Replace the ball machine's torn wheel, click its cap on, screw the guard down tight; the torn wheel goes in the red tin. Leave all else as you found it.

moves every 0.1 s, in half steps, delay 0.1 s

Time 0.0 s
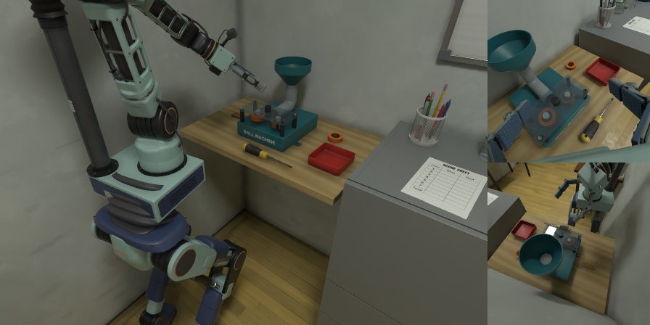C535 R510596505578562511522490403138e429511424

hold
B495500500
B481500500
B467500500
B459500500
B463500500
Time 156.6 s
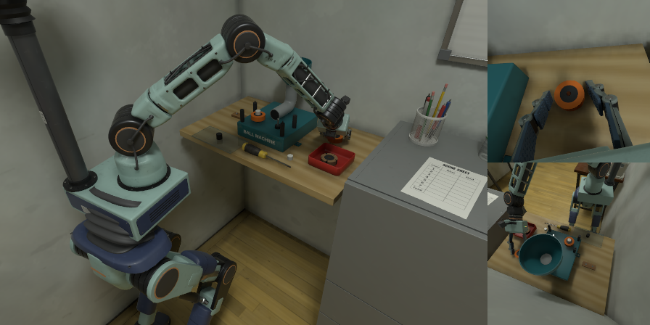C535 R584650512530568567591500459069e498546445

R500500500500500500460
R500500500500500500460
R500500500500500502460
R500500500500500502490
R500500500500500500490
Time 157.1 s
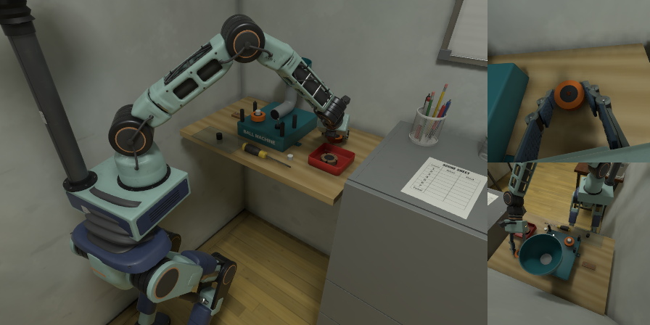C535 R584650511530568567591501459054e498546445

R500502500500500500490
hold
hold
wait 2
R500486500
R498468500
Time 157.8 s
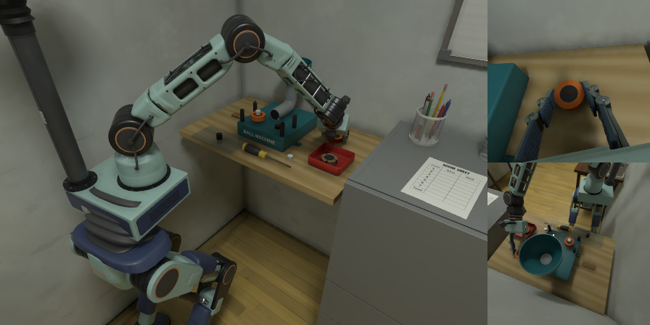C535 R584650511530568567591501459054e498546445

R490454500500498500500
R480448500
R467430500500496500500
R455414500500494500500
R443410498500492500500
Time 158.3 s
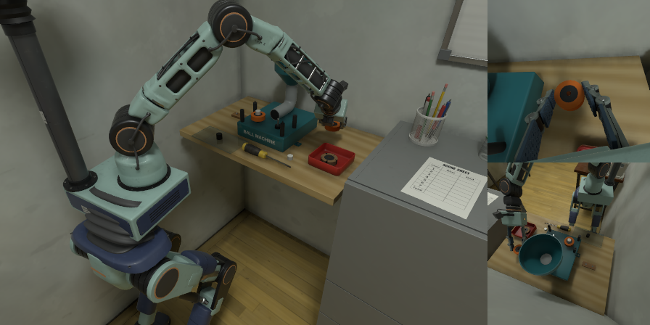C535 R578635511529568567592500460054e491537445

R433418498500490500500
R419434497500486500500
R405450498500484502500
R396470499500482502500
R392484498500478502500
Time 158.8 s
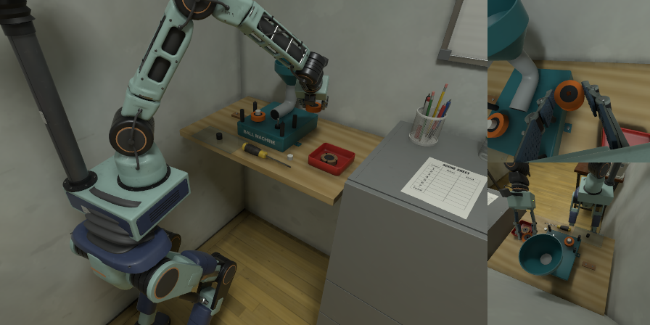C535 R557617511522568570595500470054e473521442

R391494496500478502500
R397500497500478502500
R414514500500478500500
R439526501500478502500
R469534500500482502500
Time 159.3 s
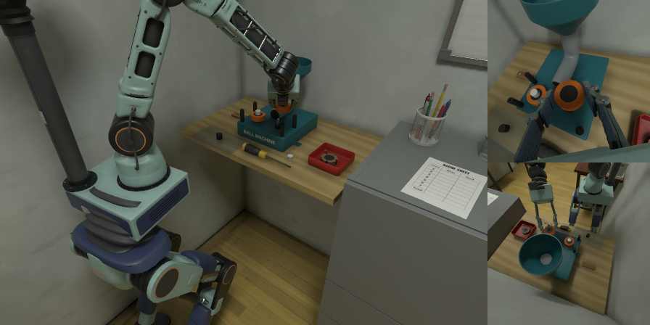C535 R531617510509568573599499489054e459514439

R490534500500488502500
R500520500500494500500
hold
hold
R500502500
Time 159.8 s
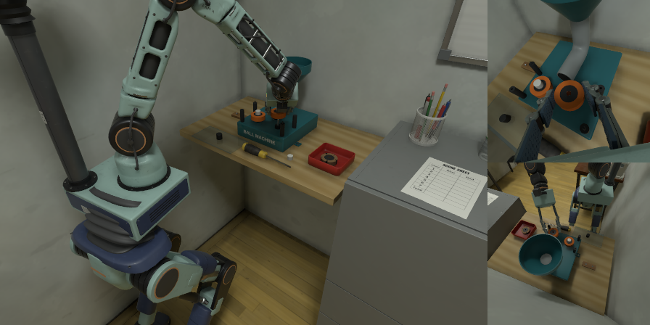C535 R529622510503568573600500496054e464516439

R500506498
R500510498
R500510498502500498500
R500512500
R500512500
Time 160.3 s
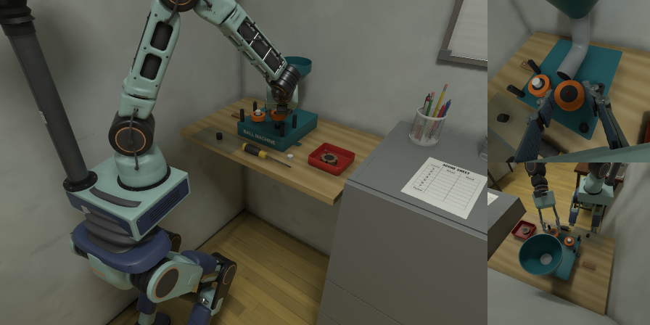C535 R529624510503568574600499497054e465517439

R502510500
R500510500
R500512500
R500512500
R500512500
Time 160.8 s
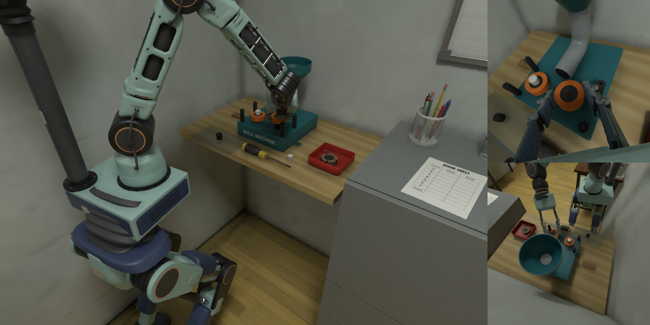C535 R529628510503568574600499496054e467518439

R500510500
R500510500
R500510500
R500512500
R500512500
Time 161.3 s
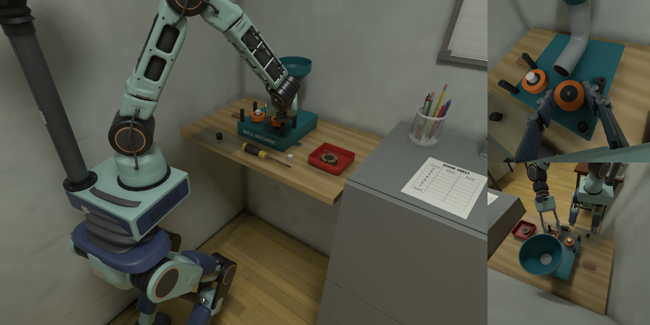C535 R529630510503568574600499497054e469519439

R500512500
R500508500
hold
hold
R500502500500500502511
hold
